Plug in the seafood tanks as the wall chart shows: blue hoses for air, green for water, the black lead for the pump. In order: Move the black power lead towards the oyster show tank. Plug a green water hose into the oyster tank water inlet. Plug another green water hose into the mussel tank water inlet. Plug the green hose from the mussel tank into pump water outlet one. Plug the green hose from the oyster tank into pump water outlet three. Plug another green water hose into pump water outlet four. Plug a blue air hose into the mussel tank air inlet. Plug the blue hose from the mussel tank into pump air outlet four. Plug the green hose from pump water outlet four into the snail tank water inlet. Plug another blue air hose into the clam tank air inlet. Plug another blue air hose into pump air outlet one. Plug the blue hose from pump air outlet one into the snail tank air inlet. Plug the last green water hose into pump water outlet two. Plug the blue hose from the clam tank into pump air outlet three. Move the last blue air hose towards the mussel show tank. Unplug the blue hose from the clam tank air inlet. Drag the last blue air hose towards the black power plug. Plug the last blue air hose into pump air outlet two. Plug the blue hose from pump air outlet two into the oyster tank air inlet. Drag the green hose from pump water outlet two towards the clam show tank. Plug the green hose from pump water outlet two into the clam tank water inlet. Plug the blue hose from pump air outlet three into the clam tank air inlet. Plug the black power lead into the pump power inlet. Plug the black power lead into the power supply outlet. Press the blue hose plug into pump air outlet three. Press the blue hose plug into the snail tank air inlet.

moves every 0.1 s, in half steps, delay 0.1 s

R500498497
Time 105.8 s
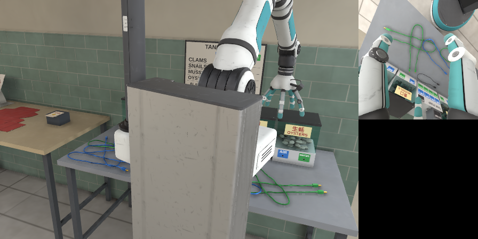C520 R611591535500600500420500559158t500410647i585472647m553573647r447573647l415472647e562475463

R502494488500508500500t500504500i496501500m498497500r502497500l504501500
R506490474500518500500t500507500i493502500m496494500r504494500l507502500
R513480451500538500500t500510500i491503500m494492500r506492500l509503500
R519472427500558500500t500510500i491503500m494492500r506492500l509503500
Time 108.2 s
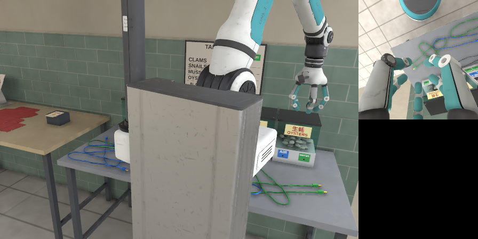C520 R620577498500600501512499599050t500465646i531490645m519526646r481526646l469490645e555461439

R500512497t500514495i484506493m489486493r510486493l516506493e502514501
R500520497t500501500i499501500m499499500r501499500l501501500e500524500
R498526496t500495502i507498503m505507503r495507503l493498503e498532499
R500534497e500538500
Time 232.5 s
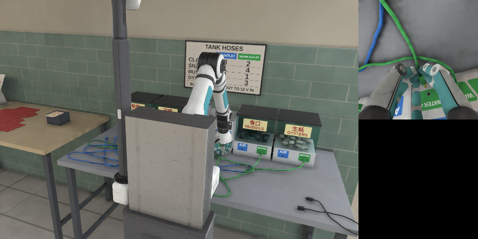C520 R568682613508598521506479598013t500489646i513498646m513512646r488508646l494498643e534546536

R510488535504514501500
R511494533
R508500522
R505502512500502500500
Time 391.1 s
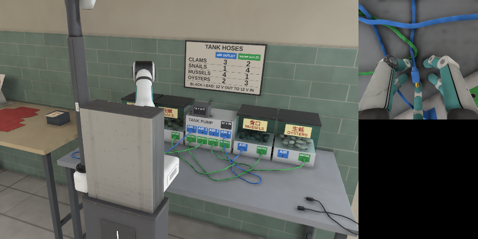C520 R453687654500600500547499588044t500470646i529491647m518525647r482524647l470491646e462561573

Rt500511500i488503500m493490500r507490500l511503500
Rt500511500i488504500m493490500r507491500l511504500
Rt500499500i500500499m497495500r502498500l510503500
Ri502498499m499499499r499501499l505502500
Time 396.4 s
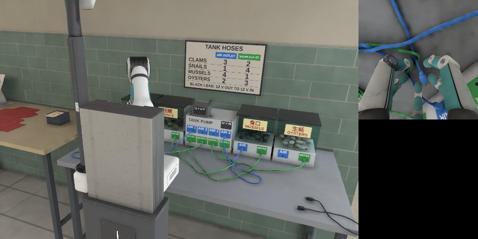C520 R449684649512599507570487570047t500469646i530490646m518525646r481526647l470490647e457556568

Rt500510500i490504500m494492500r506491500l510503500
Rt500511500i489504500m493491500r507491500l512504499
R501498498t500511500i489504500m500499500r507490500l512504500
Rt500505500i490503500m501502499r505495499l506502500
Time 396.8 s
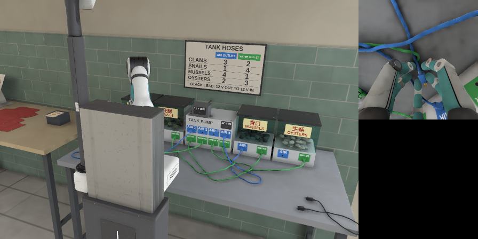C520 R449684649512599507570487570028t500479647i521493647m514518648r486518648l479493647e457556568

Rt500506499i495501499r506494498l505502499
Rt500504498i496501498m495495498r505496497l504502498
Rt500509495i489503493m489487494r510489493l512504493
Rt500515491i481505487m485480488r514484487l518506488
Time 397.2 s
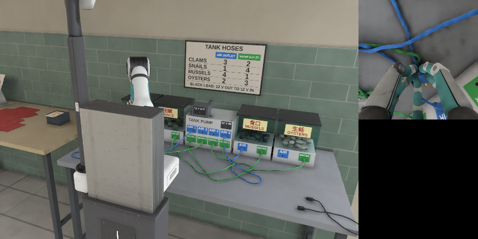C520 R449684649512599507570487570021t500485647i515496647m515520647r489512647l487496646e457556568

Rt500516490i478506485m484480486r516483485l519506487
hold
Rt500513492i481505488l515506489
hold
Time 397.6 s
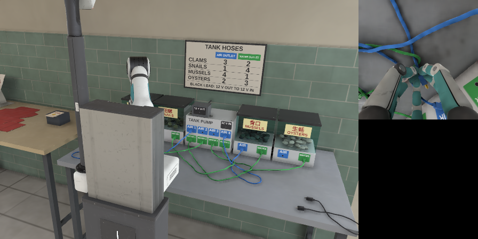C520 R449684649512599507570487570011t500489645i511498644m513511645r489508645l494498643e457556568

Rt500508495i488502493m489492493r513490491l508503494
Rt500508496r512491491l508503495
hold
hold
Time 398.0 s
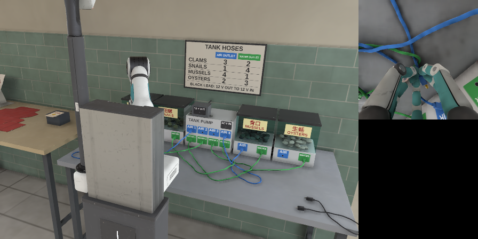C520 R449684649512599507570487570012t500489645i511498644m513511645r488508646l494498643e457556568

Rr513490491
Rt500509495
hold
hold
hold
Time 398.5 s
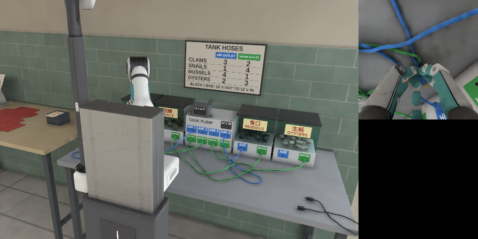C520 R449684649512599507570487570012t500489645i511498644m513511645r488508646l494498643e457556568

hold
hold
hold
hold
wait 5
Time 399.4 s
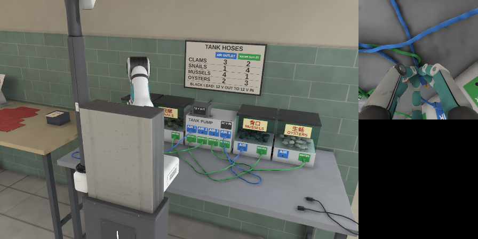C520 R449684649512599507570487570012t500489645i511498644m513511645r488508646l494498643e457556568

hold
hold
hold
hold
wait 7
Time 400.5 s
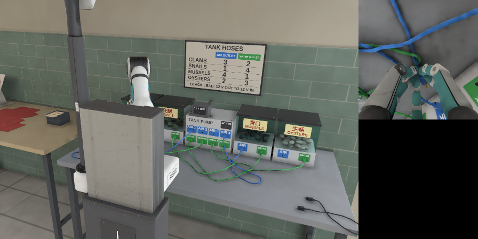C520 R449684649512599507570487570012t500489645i511498644m513511645r488508646l494498643e457556568

hold
R503490497
R503478497
R509460495500498500500
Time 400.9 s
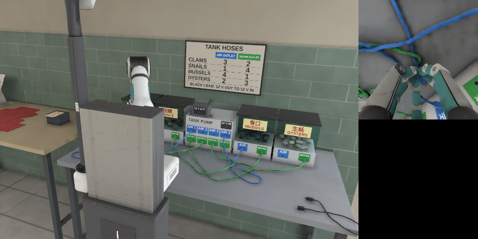C520 R449684649512599507570487570012t500489645i511498644m513511645r488508646l494498643e457556568

R521446491500494500500
R538432485498490499500
R555430478498486499500
R571440471498482499500
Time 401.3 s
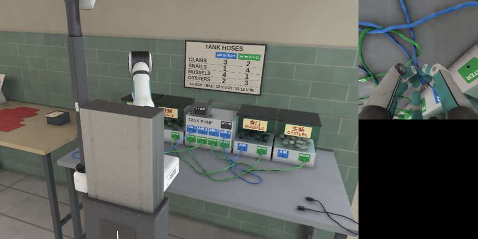C520 R453673647512599507567487573012t500489645i511498644m513511645r488508646l494498643e460549562

R584454466496480499500
R596472463496480499500
R604488460497480497500
R608494458497480497500
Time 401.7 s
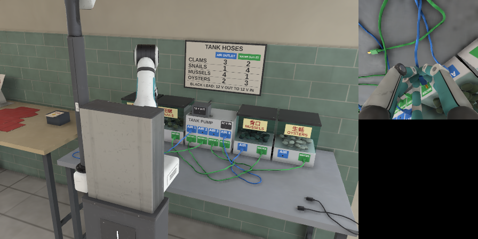C520 R474663639511599507554488583012t500489645i511498644m513511645r488508646l494498643e468541553

R608494458498480499500t500510494i487503492m488490492r514489490l509504494
R610494459501480498500t500509495i488502493m489491493r514490491l508503495
R610494456503480497500t500510494i487503492r514489490l509503494
R610494456504478498500m488490492
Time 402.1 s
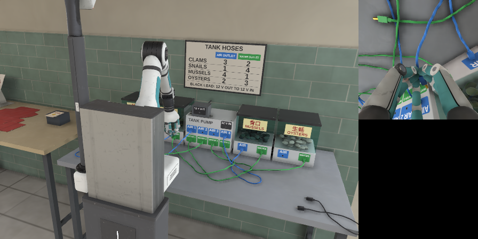C520 R495662632511599508542488590012t500489645i511498644m513511645r488508646l494498643e476537546

R610494456504478498500t500509495i488502493m489491493r514490491l508503495
R610496456504480498500
R608496458504480498500t500510494i487502492m488490492r514489490l509504494
R608498458504478498500t500509495i488502493m489491493r514490491l508503495
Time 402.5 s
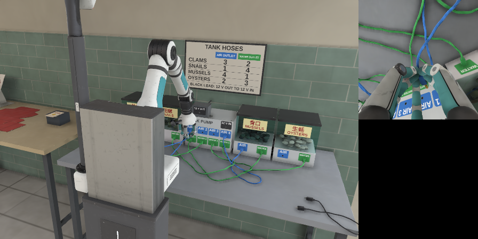C520 R521661621510599514526484595012t500489646i511498644m513511645r488508646l494498643e485535540

R604502460504480498500
R595508470505482497500
R582512483505482497500
R559514505504488498500
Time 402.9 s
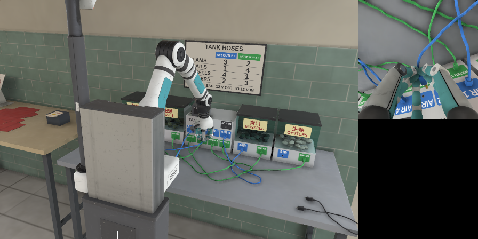C520 R543663614508598519511481597012t500489646i511498644m513511645r488508646l494498643e493536537

R539514522503492497500l509503494
R522510526i488502493
R512506520t500510494i487502493m488490492r515489490l510504494
Rt500511493i486503491m488489491r515488489l511504493
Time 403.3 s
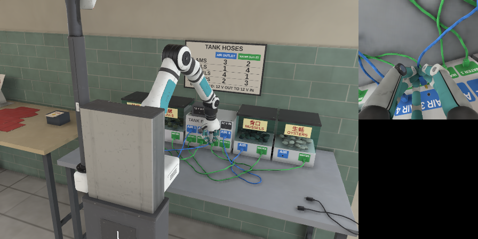C520 R551666619508598520506479598012t500489646i510499644m513512645r488508646l495498643e499540541

R502498501t500512493i485503490m487488490r516487488l512504492
Rt500513492i483504489m486486489r517485486l513505490
Rt500514491i482504488m485485488r518484485l514505489
Rt500511493i485503491m487488490r516487488l511504492
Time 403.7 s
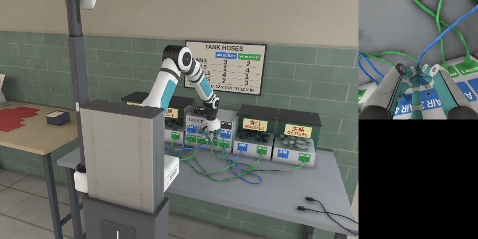C520 R551666620508598520506479598012t500489645i510499644m512511645r488507646l495498643e499541542

R502496504500506503500t500512493i485503490m487487490r517486487l512504492
R506492521500516506500t500514491i483504488m486485488r518485485l514505490
R508492530500518506500
R509496526500510503500
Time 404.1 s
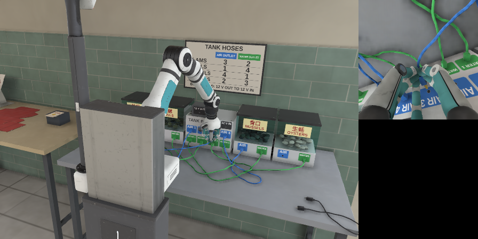C520 R552665623507598520514479597012t500489645i510499644m512511645r488507646l495498642e500542543

R507500516
R505500512500500500500
R504498508501500498500
R502490504504500498500
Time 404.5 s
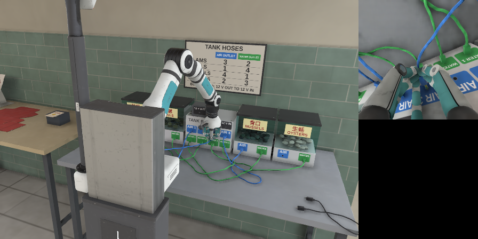C520 R553665627507598519517480596012t500489645i510499644m512511645r488507646l495498642e501544546

R500482500507500498500
R503478500512500495500
R503478503515500494500
R503484505515500494500m485486488
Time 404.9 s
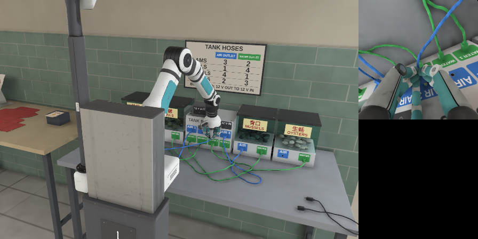C520 R553663627509596525517474595011t500489645i510498644m512510645r488507646l496498642e500542544

R505490507512500495500
Rt500514491i483504488r518485485
Rt500513492i484504490m486488489r517486487l512505491
R505494507504500498500t500509495i490502494m489493494r514491492l507503496
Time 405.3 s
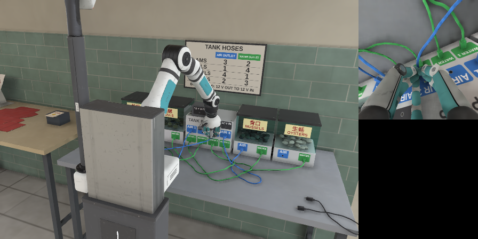C520 R553662627511595530516469594011t500488646i509498644m512510645r488507646l496498642e499541542

Rt500505497i495501497m493498497r510496495l501501499
Rt500505498i497501498m494499498r509497496l500501500
Rt500506497i497501498
R503494503r509497496
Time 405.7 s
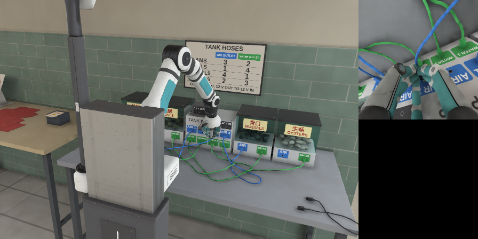C520 R553662627511595531516468593012t500486647i509497644m512510645r489507646l495496643e499540542

R500496497t500508496i496502498m494498497r509496495l502504498
R498498490500500500500t500509495i494502497m493496496r510495494l503504497
R494502479496500502500t500510495i493502496m492495495r511493494l505504497
R492508470492500504500i493502496m491493494r511492493l506503496
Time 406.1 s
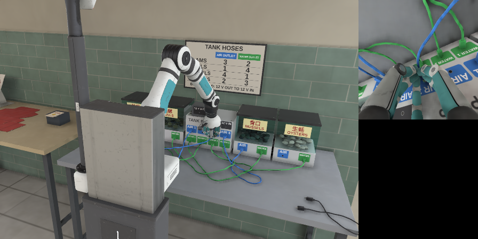C520 R553662626511595530516468593012t500487646i508498644m512512645r489507646l495497643e499540542

R489514467488498505500t500510495i492502495m491492494r512491492l507503496
R491516474486498504500t500508496i494501497m492493495r511492493l505502497
R494514482489500504500t500502499i501498501m497500499r507499498l498500502
R495508488492500504500r506499498l497500502
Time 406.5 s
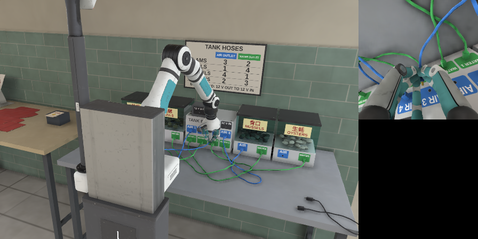C520 R551665620508597522516477596012t500488646i508499644m511512646r489508647l495498643e499540542

R498504493t500502498l497501501
Ri500499500r506498497
hold
hold
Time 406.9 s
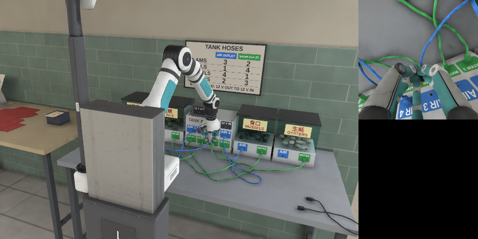C520 R550666619507598519517480597014t500487646i509498644m511514646r489509647l494498643e500541542

hold
hold
hold
hold
hold
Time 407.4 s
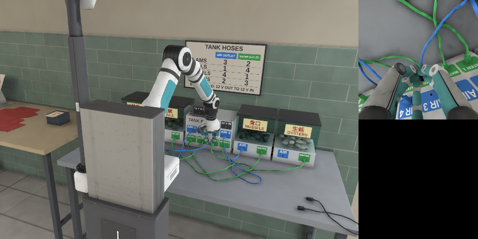C520 R550666619507598519517480597014t500487646i509498644m511514646r489509647l494498643e500541542

hold
hold
hold
hold
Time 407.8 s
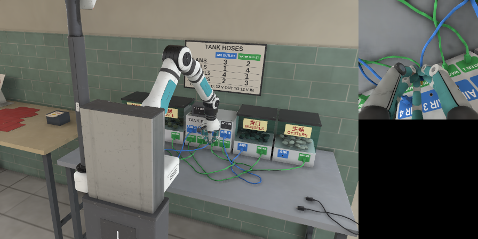C520 R550666619507598519517480597014t500487646i509498644m511514646r489509647l494498643e500541542

hold
R496498489
R492498478500502500500
R488500464499508502500
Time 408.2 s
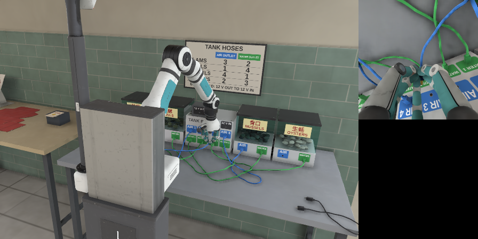C520 R550666619507598519517480597014t500487646i509498644m511514646r489509647l494498643e499540542

R487502450496518505500
R489510439492534509500
R494520430490548512500
R499530423487558513500
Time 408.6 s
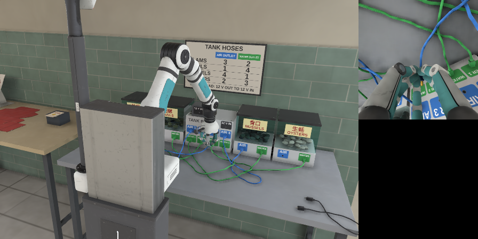C520 R547667608506599516531483594014t500487646i509498644m511514646r489509647l494498643e498538538

R501536420485564511500
R501542430487562510500
R502544444489554507500
R501546464492540504500
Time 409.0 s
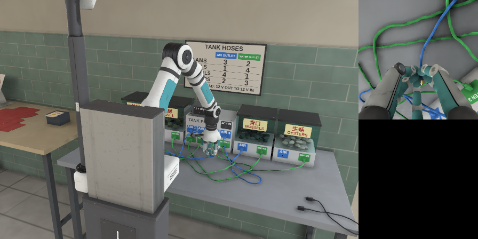C520 R547676592502600504571496571014t500487646i509498644m511514646r489509647l494498643e501538537

R501542483496524502500
R500530494497512500500
R500518497t500502499r505497497
Rt500498499i504498501m498500499r502501498l493499502
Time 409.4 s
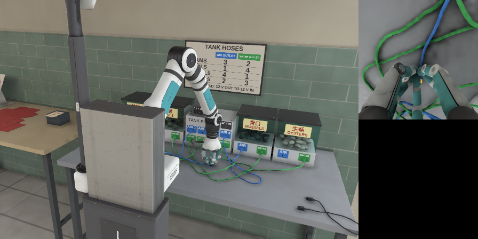C520 R547684587500600500584500554014t500487646i509498644m512513646r489509647l494498643e505542540

Rt500491500i512496503m502505500r497508500l485497503
Rt500487500i517494503m504508501r494512500l481495503
Rt500489501i518494505m504509502r494513502l484496503
Ri519493506m504508502r495513503
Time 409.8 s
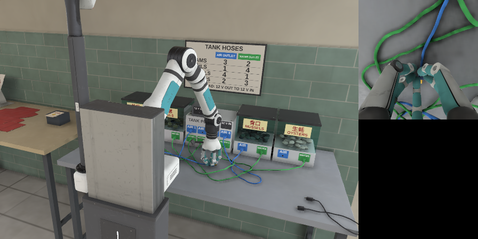C520 R547685587500600500584500554024t500479646i511497642m513516645r487512645l483495645e505542540

Rm502505501r498510502
R498500499i509497502m501501500r500504500
R498498499t500499500i509497502r501500500l498499500
R498490499t500495500i512496502m502502500r499501500l495498500
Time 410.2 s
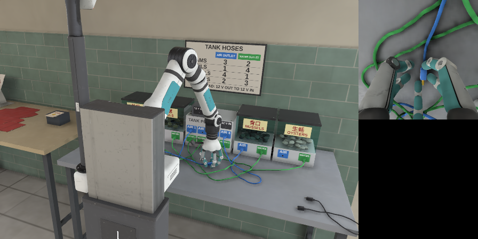C520 R547686587500600500584500554042t500473647i525492646m517523647r482525647l475492647e505542541

R497476500t500494500i514495502m503504500r497503500l494497500
R490456502501502498500t500495500i511496501l495498500
R481440505501506498500i501499500
R468434507500510500500i495502499
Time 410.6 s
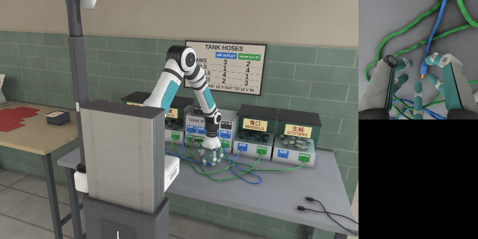C520 R546681587501600500585499553049t500467647i538487648m519526647r481527647l469490647e502540538

R461436512500512503500i494502499
R467450511502510501500i495502499
R478466508500506500500
R489484504
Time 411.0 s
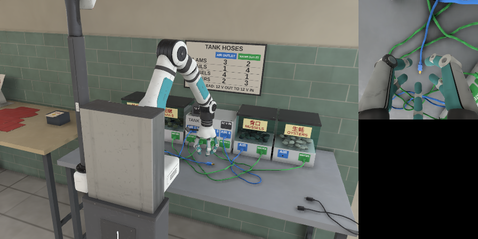C520 R539668590501600501589499547051t500466647i534489647m520527647r480527647l468490647e494534532

R497494500
hold
hold
R504516498500512500500t500502500i499501500m498498500r502498500l502501500
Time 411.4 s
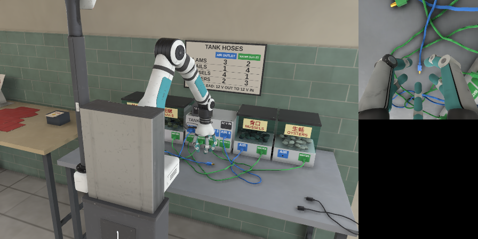C520 R538666590500600500589500546052t500466647i532489646m520527647r480527647l468490647e493533531

R508536496500526500500t500506500i496502500m497496500r504496500l505502500
R514556496502538501500i496501500r504496500
R518568497502544501500i495501500
R517568496500538500500t500505498i494502498m495494497r504494497l506502498
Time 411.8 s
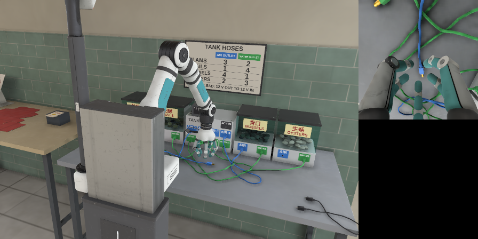C520 R540675590500600500597500525042t500472647i529491646m517524647r483524647l472491647e496536535

R511558496500526500500t500500499i498501500m499499500r500499500l501500500
R503540497501512498500t500499500
R500524497t500500501m501500501r499500501l500500501
R500510497t500505500i497501500m498497500r502497500l504501500
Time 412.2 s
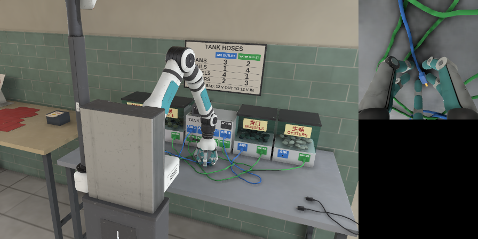C520 R542687590500600500600500509038t500472646i526492646m516522647r484522647l474492646e503542542

R500502497500500500500t500508500i493502500m496494500r505494500l507502500
Rt500510500i490503500m494492500r506492500l510503500
R498502499t500511500i489503500m500501500r507491500l511504500
Rt500503499i496501498m496496498r504496498l504501498
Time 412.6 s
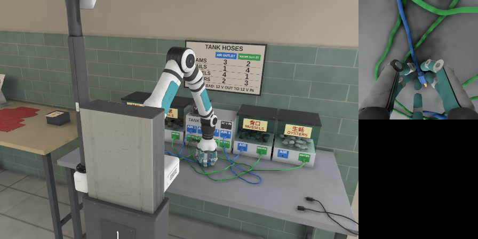C520 R542687590501600500600499509027t500480647i521493647m514518647r486518647l480493647e503542543

Rt500509495i488504493m489486492r510489492l512504493
Rt500514492i480506488m483478487r515483487l518506488
Rt500516491i478507486m483478485r516483486l519506488
Rt500513493i481505488m484483487r516487488l514505491
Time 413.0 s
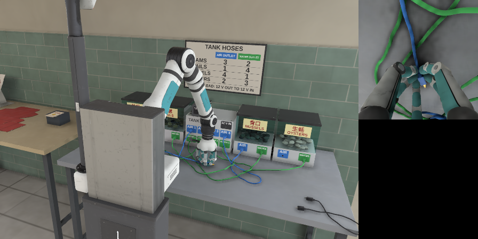C520 R542687590500600500600500509012t500488644i513498644m512511645r488508644l493497641e504543543

hold
hold
hold
R500492497
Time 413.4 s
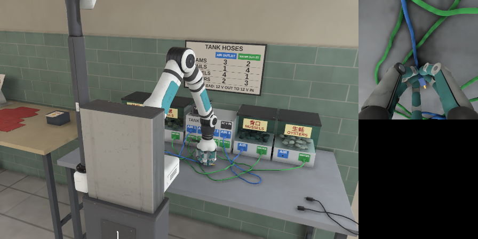C520 R542687590500600500600500509011t500489644i513498644m512510645r488507644l494497641e504543543

R500482500500498500500m484484487
R502470504500488500500
R503460513500476500500
R508454525503456500500
